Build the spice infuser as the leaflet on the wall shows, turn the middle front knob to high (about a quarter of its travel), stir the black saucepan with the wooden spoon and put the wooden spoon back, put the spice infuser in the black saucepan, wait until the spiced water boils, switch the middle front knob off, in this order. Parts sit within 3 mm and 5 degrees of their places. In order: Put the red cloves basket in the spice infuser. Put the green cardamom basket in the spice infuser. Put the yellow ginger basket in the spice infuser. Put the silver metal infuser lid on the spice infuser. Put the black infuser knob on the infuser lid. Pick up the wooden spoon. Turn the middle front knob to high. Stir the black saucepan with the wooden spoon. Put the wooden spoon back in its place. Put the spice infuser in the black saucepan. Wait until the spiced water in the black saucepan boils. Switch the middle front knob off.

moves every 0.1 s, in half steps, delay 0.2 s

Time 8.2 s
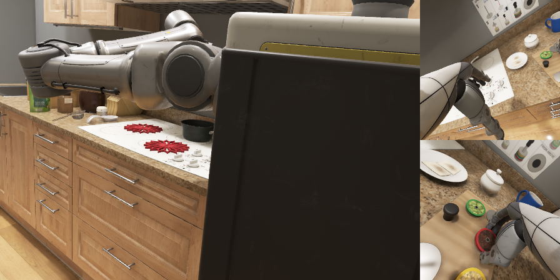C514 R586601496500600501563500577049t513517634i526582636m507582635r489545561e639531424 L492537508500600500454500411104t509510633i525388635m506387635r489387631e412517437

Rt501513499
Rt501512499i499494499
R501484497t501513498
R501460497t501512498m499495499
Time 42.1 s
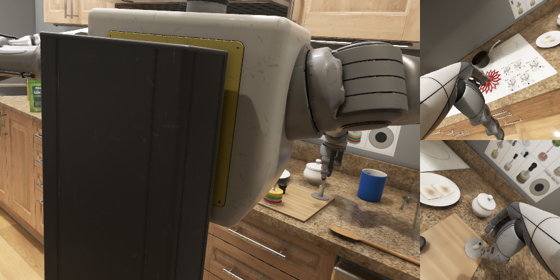C514 R599584513500600500546500589032t515526634i526574635m506574636r489544571e633511418 L440537539500600500454500411104t509510633i525388635m506387635r489387631e360517468

R502520499
R503540501
R503544501
R502534499
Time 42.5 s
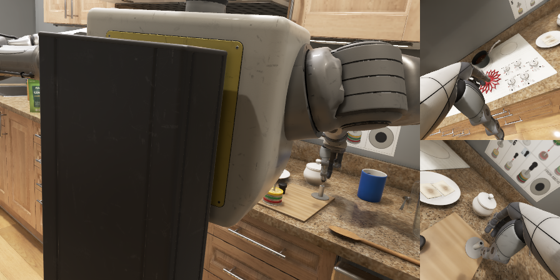C514 R599588513500600500546500589032t515526634i526574635m506574636r489544571e633513419 L440537539500600500454500411104t509510633i525388635m506387635r489387631e360517468

R501528497
R500524496
R500516496
hold
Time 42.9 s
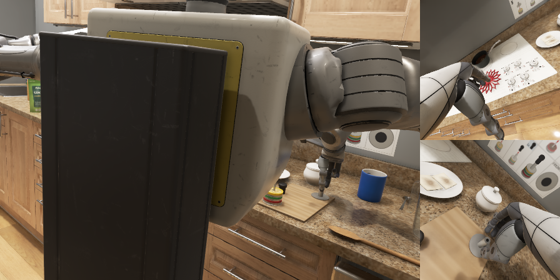C514 R599595513500600500546500589032t515526634i526574635m506574636r489544571e632517419 L440537539500600500454500411104t509510633i525388635m506387635r489387631e360517468

hold
Rt500502500i500498500m500498500
Rt501505500i500495500m500495500
Ri500495500m500495500
Rt501504500i500495500m500495500
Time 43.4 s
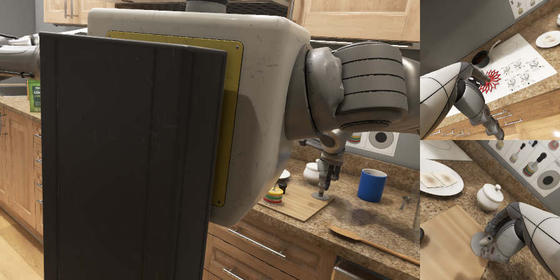C514 R599596513500600500546500589030t515527634i526573635m506573636r489544571e632518419 L440537539500600500454500411104t509510633i525388635m506387635r489387631e360517468

Rt501503500i500495500m500495500
Rt500503500i500495500m500495500
Rt501503500i500495500m500494500
Rt501504500i500495500
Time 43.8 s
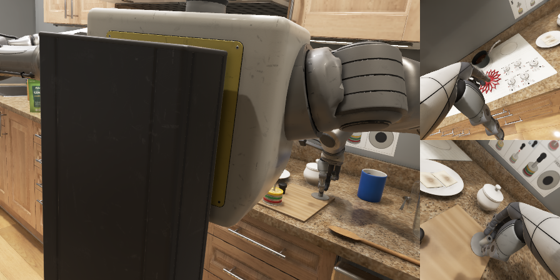C514 R599596513500600500546500589018t516533634i526566636m506566636r489544571e632518419 L440537539500600500454500411104t509510633i525388635m506387635r489387631e360517468

hold
Rt500501501i500499500
Rt501510497i499494498m500494497r500500499
Rt501517494i498491496m500492496r500500497
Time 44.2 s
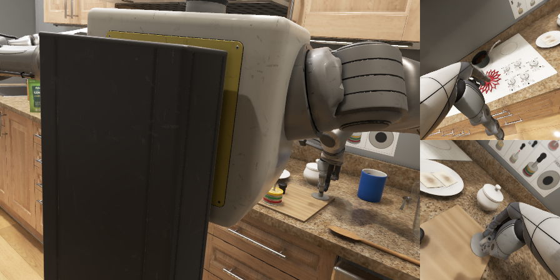C514 R599596513500600500546500589010t516535634i526562636m506561636r489544571e632518419 L440537539500600500454500411104t509510633i525388635m506387635r489387631e360517468

Rt501510496i499494497m500495497
R499498498t500510497i498494498r500500497
Rt500511496i498493498m500495498r500500497
Rt501515495i498492497m499494497r500500497
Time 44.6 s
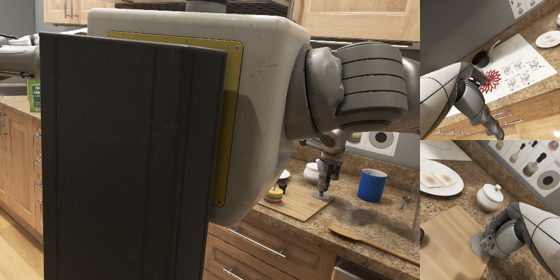C514 R599596513500600500546500589006t516538634i526561635m507559634r489544568e632518419 L441537539500600500454500411104t509510633i525388635m506387635r489387631e360517468

R501498497t501515495r500500497
R501494497t501513495r500501497
R501470497t501514495m500494498r500501497
R501440497t501515495i498491497r500501497e505478496
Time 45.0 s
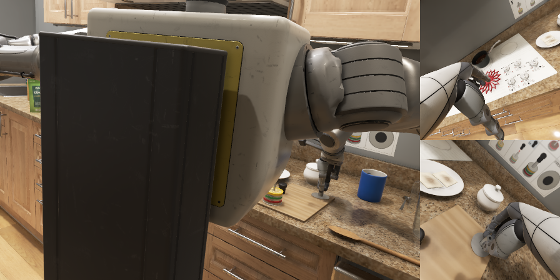C514 R599596513500600500546500589006t517538633i525561635m506559634r489544564e632517419 L440537539500600500454500411104t509510633i525388635m506387635r489387631e360517468

R499414496t501517494i498490496m500493497r500501498
R493400492t501519493i498489496m500492496
R470402484t501520492i498488495m500491495r500501499
R447418473t501521492i497487495m500490495
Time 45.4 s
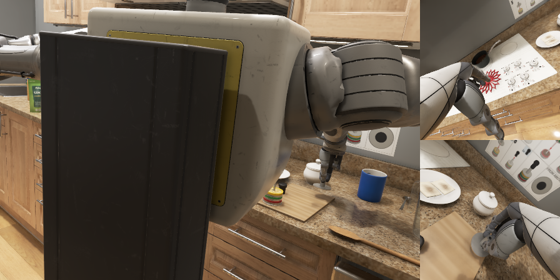C514 R599583513500600500546500589005t517538633i525561635m506559635r489545561e634509418 L441537539500600500454500411104t509510633i525388635m506387635r489387631e360517468

R424448463t501520493i497488496
R408476456t501519493m499491496
R402492452t500519493i498489496
R400498451t500516494i498490496m499492496
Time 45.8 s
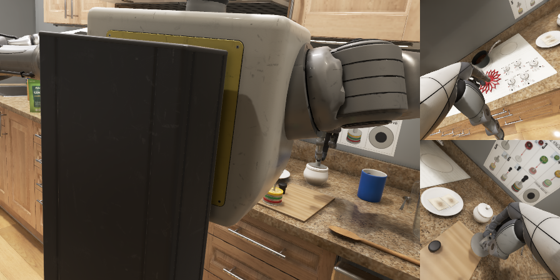C514 R586568507500600501546499589005t517538633i526561635m507559635r489546560e632503420 L440537539500600500454500411104t509510633i525388635m506387635r489387631e360517468

R402502452t500515495i498491496m500493497
R407504454t500514496m500494498
R426506464t499513496i498492497
R449508472t499513495
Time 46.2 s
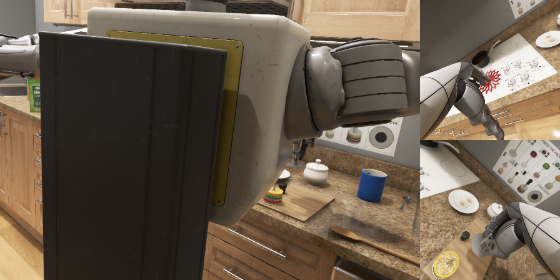C514 R565568498500600501546499589005t517538633i526560635m506559635r489546560e626503429 L440537539500600500454500411104t509510633i525388635m506387635r489387631e360517468

R475506484t499513496i498493498m500495498
Rt499512496m500495497
R500498496t499512496
Rt499511496
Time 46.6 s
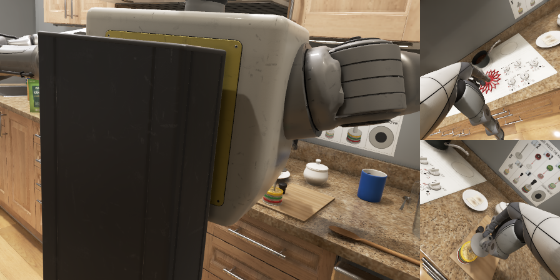C514 R556569493500600500546500589006t517538634i526561636m506559635r489546560e622504434 L440537539500600500454500411104t509510633i525388635m506387635r489387631e360517468

Rt499511496
Rt499512496
R499502498t499514496i499492497
R499510498t499515495i499491496m500494497
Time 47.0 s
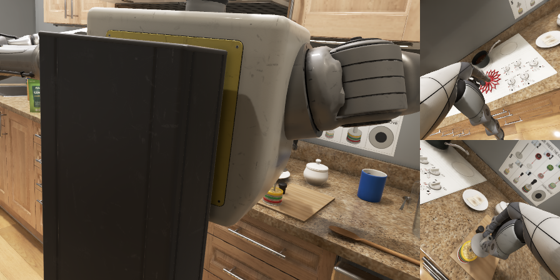C514 R556569493500600500546500589006t516538633i525560636m506559635r489546560e622504434 L440537539500600500454500411104t509510633i525388635m506387635r489387631e360517468

R499518496t499515495
R499522496t499514495i498492497
R499526496t499514495
R500530494t499514495
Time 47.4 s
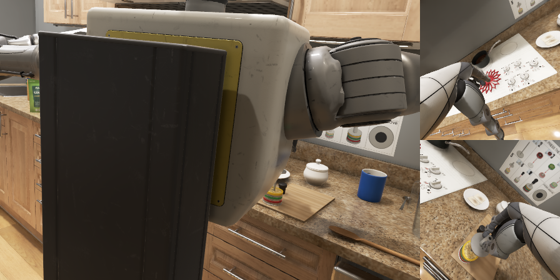C514 R555572493500600500546500589005t517538634i527560635m507559635r489546560e622506434 L440537539500600500454500411104t509510633i525388635m506387635r489387631e360517468

R500536494t499514495
R500542496t498509497i498495498m500497498
R501540497t498509498
R501532497t498509497i498494498
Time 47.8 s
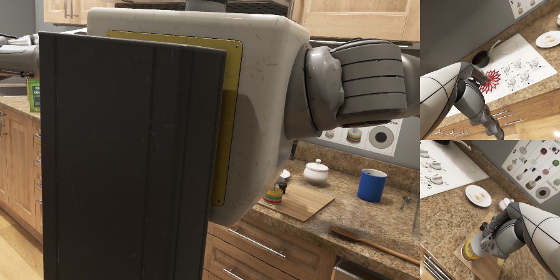C514 R555580493500600500546500589006t517538633i526560635m507559635r489546560e621511435 L440537539500600500454500411104t509510633i525388635m506387635r489387631e360517468

R501520497t499505499i499497499m500498500
Rt500500499i501500500m500500501
hold
Rt500500499i500501500m500501500
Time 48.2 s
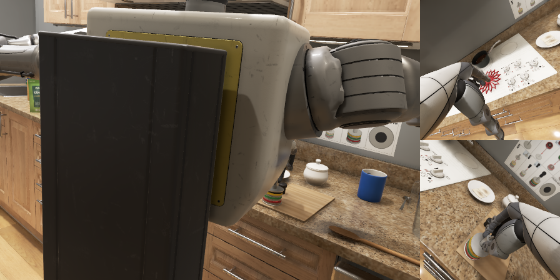C514 R555586493500600500546500589007t516537634i526561635m507559635r489546560e621515435 L440537539500600500454500411104t509510633i525388635m506387635r489387631e360517468

Rt500499500m500501499
Ri499502500m500502499
Rt499496500i500506499m500506499r500500501
Rt499494500i500508499m500509500r500498505
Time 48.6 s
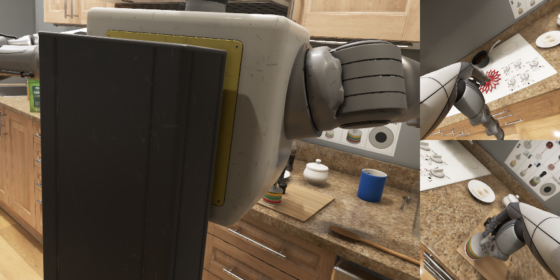C514 R555586493500600500546500589010t516535633i526562636m507561635r489546560e621515435 L440537539500600500454500411104t509510633i525388635m506387635r489387631e360517468

Rt499495501i500506500r500499506
Rt500498501m500504501r500499506
Rt500501501r500499506
Rt500502500
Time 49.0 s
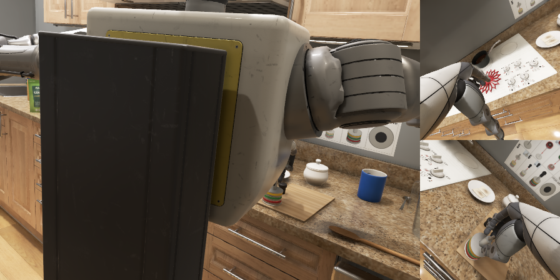C514 R555586493500600500546500589024t515529634i526570635m507570635r489545565e621514435 L440537539500600500454500411104t509510633i525388635m506387635r489387631e360517468

Rr500499503
hold
hold
R500470496t499496500i500504500m500504500
R503444501t499493500i500507500m500507500
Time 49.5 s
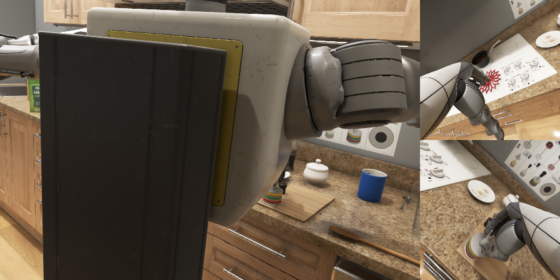C514 R555586493500600500546500589023t515531634i526570635m507570635r489543571e621514435 L440537539500600500454500411104t509510633i525388635m506387635r489387631e360517468

R512436521t498491500i500510500m500510500
R527444543
R543466567
R548492582
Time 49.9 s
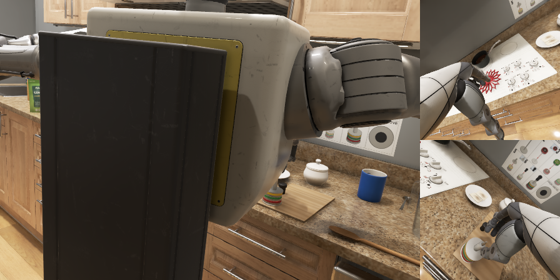C514 R557575496500600500546500589040t514523634i526579635m507579635r489543571e622507434 L440537539500600500454500411104t509510633i525388635m506387635r489387631e360517468

R542526570
R528552545e490540508
R514558520e491546505
R505548502
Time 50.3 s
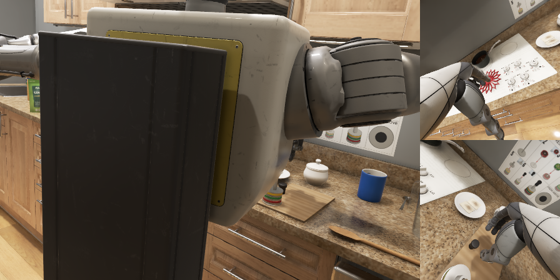C514 R566577512500600499546501589044t514521634i526581635m507581635r489543571e621509435 L441537539500600500454500411104t509510633i525388635m506387635r489387631e360517468

R500528496
R500510496
hold
hold
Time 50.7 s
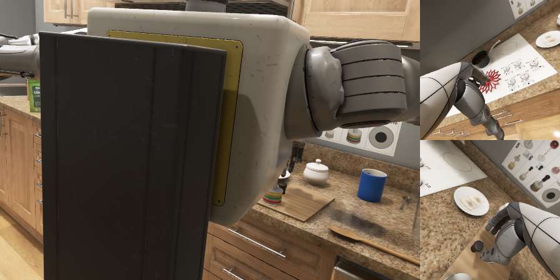C514 R567585513500600500546500589044t514521634i526581635m507581635r489543571e620514435 L440537539500600500454500411104t509510633i525388635m506387635r489387631e360517468

R501520497
R502538495
R502540495
R501532497
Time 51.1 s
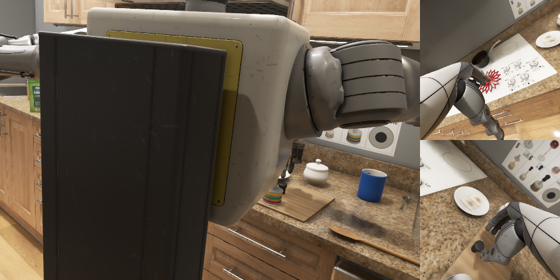C514 R567588513500600500546500589044t514521634i526581635m507581635r489543571e620516435 L440537539500600500454500411104t509510633i525388635m506387635r489387631e360517468

R499528496
R499524496
R501514497
hold
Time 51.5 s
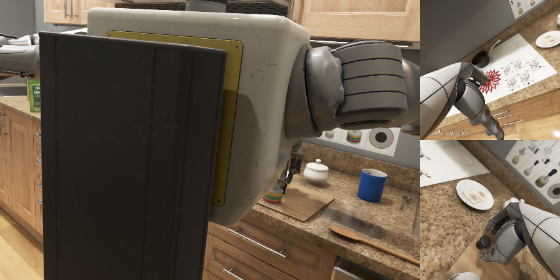C514 R567596513500600500546500589044t514521634i526581635m507581635r489543571e619520435 L441537539500600500454500411104t509510633i525388635m506387635r489387631e360517468

hold
Rt501503500i500499500m500498500
Rt501507500i500495500m500495500
Rt502510500i500492500m500492500
Rt502511500i500490500m500490500
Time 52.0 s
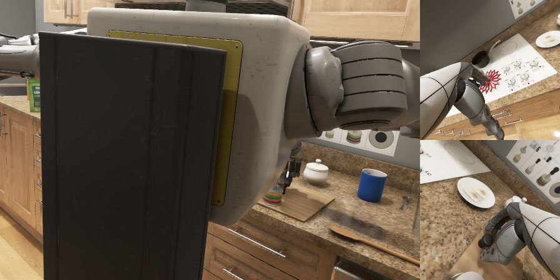C514 R567597513500600500546500589041t514523634i526580635m507580635r489543571e619521435 L440537539500600500454500411104t509510633i525388635m506387635r489387631e360517468

Rt501504500i500490500m500490500
Rt501503500i500495500m500495500
Rt501507498i499498499m500498499
Rt502523492i498493497m500493496r500501498
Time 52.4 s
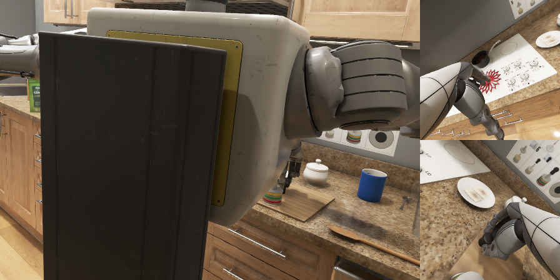C514 R567597513500600500546500589023t515531635i526570636m507569636r489543571e619521435 L440537539500600500454500411104t509510633i525388635m506387635r489387631e360517468

Rt504533486i498486495m499487493r500500497
Rt503531487i498484495m499486493r500500497
Rt503531487i497482494m499484493r500500497
Rt503531487r500500497
